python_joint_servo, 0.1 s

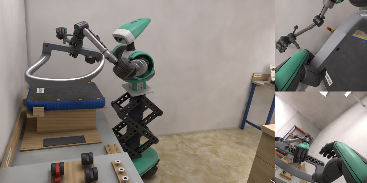R joints 83 36 -38 79 142 -64 -53, 540 -50 604, -1 86 -51, 0 51 86, 60, tips 15 9 125, 21 84 126, 4 84 125, -12 85 122, -28 87 109. L joints 103 53 -56 94 120 -89 -57, 490 160 520, 30 -13 -95, 21 98 -6, 0, tips 16 -41 121, 22 -50 125, 4 -47 121, -12 -47 122, -27 -51 108. Torso joints 202. Base. Camera 612 1533 739, -37 -88 -30, -93 35 10
right.servo_j([1.446, 0.625, -0.666, 1.383, 2.485, -1.116, -0.918])
right.gripper.move(0.060)
right.move_thumb(0.015, 0.009, 0.125)
right.move_index(0.021, 0.084, 0.126)
right.move_middle(0.004, 0.084, 0.125)
right.move_ring(-0.012, 0.085, 0.122)
right.move_little(-0.028, 0.087, 0.109)
left.servo_j([1.796, 0.932, -0.978, 1.640, 2.102, -1.551, -0.998])
left.gripper.move(0.000)
left.move_thumb(0.016, -0.041, 0.121)
left.move_index(0.022, -0.050, 0.125)
left.move_middle(0.004, -0.047, 0.121)
left.move_ring(-0.012, -0.047, 0.122)
left.move_little(-0.027, -0.051, 0.108)
torso.move(0.202)
base.move(0.000, 0.000, 0.000)

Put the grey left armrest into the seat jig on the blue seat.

right.servo_j([1.442, 0.627, -0.665, 1.385, 2.486, -1.115, -0.920])
right.move_middle(0.004, 0.085, 0.125)
right.move_little(-0.027, 0.087, 0.109)
left.servo_j([1.805, 0.854, -0.994, 1.704, 2.065, -1.451, -0.890])
left.move_thumb(0.016, -0.054, 0.117)
left.move_index(0.019, -0.032, 0.117)
left.move_middle(0.004, -0.046, 0.121)
left.move_little(-0.026, -0.048, 0.107)
torso.move(0.203)
